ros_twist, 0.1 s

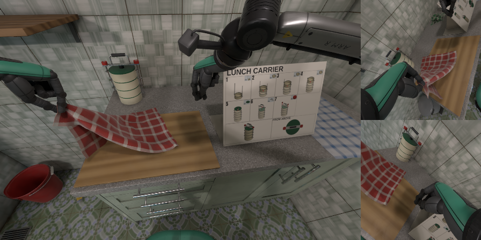R 444 -62 1142, 0 0 -100, 94 34 0, 0, tips 16 55 122, 27 49 123, 4 45 121, -10 41 64, -21 40 58. L 364 300 1161, -1 -1 -100, -87 49 1, 0, tips 8 -46 121, 18 -50 124, 7 -46 62, -11 -43 55, -22 -42 51. Base. Head 0 40. Camera 114 0 1364, 72 0 -69, 0 -100 0

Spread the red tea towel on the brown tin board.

right_twist: {linear: {x: 0.000, y: 0.000, z: 0.000}, angular: {x: 0.00, y: 0.00, z: 0.00}}
right_gripper: {position: 0.000}
right_thumb: {thumb_x: 0.000, thumb_y: 0.000, thumb_z: 0.000}
right_index: {index_x: 0.000, index_y: 0.000, index_z: 0.000}
right_middle: {middle_x: 0.000, middle_y: 0.000, middle_z: 0.000}
right_ring: {ring_x: 0.000, ring_y: 0.000, ring_z: 0.000}
right_little: {little_x: 0.000, little_y: 0.000, little_z: 0.000}
left_twist: {linear: {x: 0.000, y: 0.000, z: 0.000}, angular: {x: 0.00, y: 0.00, z: 0.00}}
left_gripper: {position: 0.000}
left_thumb: {thumb_x: 0.000, thumb_y: 0.000, thumb_z: 0.000}
left_index: {index_x: 0.000, index_y: 0.000, index_z: 0.000}
left_middle: {middle_x: 0.000, middle_y: 0.000, middle_z: 0.000}
left_ring: {ring_x: 0.000, ring_y: 0.000, ring_z: 0.000}
left_little: {little_x: 0.000, little_y: 0.000, little_z: 0.000}
cmd_vel: {linear: {x: 0.000, y: 0.000}, angular: {z: 0.00}}
head: {pan: 0.00, tilt: 0.00}
